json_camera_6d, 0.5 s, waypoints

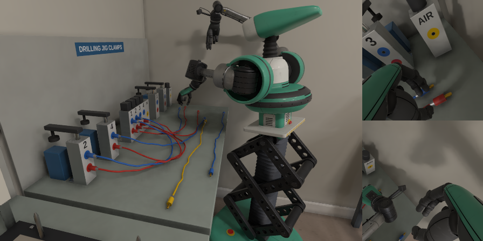R 177 -460 1314, -5 99 9, -3 -9 100, 25, tips 15 27 124, 24 67 125, 6 67 125, -10 40 66, -21 39 59. L 26 -121 1497, 0 88 47, 99 6 -11, 25, tips 15 -27 124, 24 -66 125, 6 -67 125, -10 -40 66, -21 -39 60. Base. Camera 1310, 0 -94 -35
{"right": {"position": [0.177, -0.460, 1.314], "rotation": [-0.998, -0.047, -0.039, -0.034, -0.092, 0.995], "gripper": 0.025, "thumb": [0.015, 0.027, 0.124], "index": [0.024, 0.067, 0.125], "middle": [0.006, 0.067, 0.125], "ring": [-0.010, 0.040, 0.066], "little": [-0.021, 0.039, 0.059]}, "left": {"position": [0.026, -0.121, 1.497], "rotation": [0.125, -0.462, 0.878, 0.992, 0.062, -0.109], "gripper": 0.025, "thumb": [0.015, -0.027, 0.124], "index": [0.024, -0.066, 0.125], "middle": [0.006, -0.067, 0.125], "ring": [-0.010, -0.040, 0.066], "little": [-0.021, -0.039, 0.060]}, "base": [0.000, 0.000, 0.000]}

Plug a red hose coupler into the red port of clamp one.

{"right": {"position": [0.176, -0.460, 1.315], "rotation": [-0.999, -0.046, -0.029, -0.026, -0.081, 0.996], "gripper": 0.025, "thumb": [0.015, 0.027, 0.124], "index": [0.024, 0.067, 0.125], "middle": [0.006, 0.067, 0.125], "ring": [-0.010, 0.040, 0.066], "little": [-0.021, 0.039, 0.059]}, "left": {"position": [0.030, -0.093, 1.517], "rotation": [0.118, -0.475, 0.872, 0.993, 0.063, -0.100], "gripper": 0.025, "thumb": [0.015, -0.027, 0.124], "index": [0.024, -0.066, 0.125], "middle": [0.007, -0.067, 0.125], "ring": [-0.010, -0.040, 0.066], "little": [-0.021, -0.039, 0.059]}, "base": [0.000, 0.000, 0.000]}
